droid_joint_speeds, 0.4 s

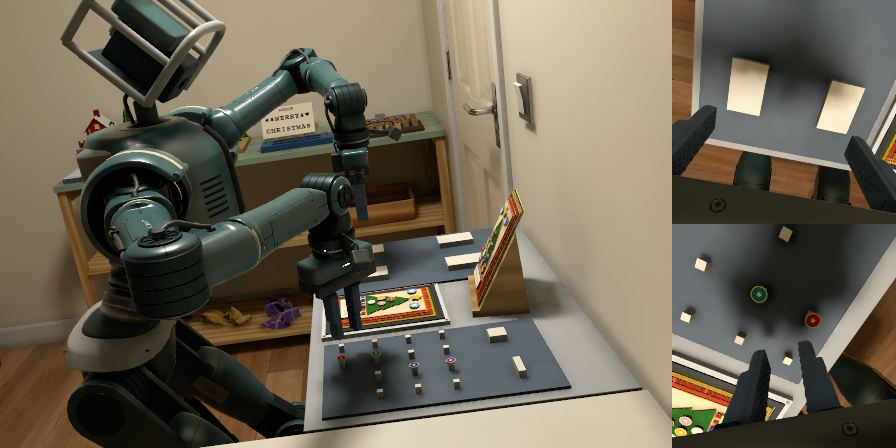R joints 90 74 -90 132 -89 88 -71, 330 -270 52, 0 3 -100, -77 -64 -1, 25. L joints 116 37 -106 117 -71 81 -104, 375 116 122, -1 0 -100, 0 -100 0, 110. Torso joints 292. Base. Camera 388 -1293 535, -5 95 -30, 99 0 -15

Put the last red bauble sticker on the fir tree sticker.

[-0.01, 0.25, 0.02, 0.07, 0.00, 0.01, 0.14, 0.77, 0.00, 0.00, 0.00, 0.00, 0.00, 0.00, 0.00, 0.00, 0.000, 0.000, 0.000, 0.000]
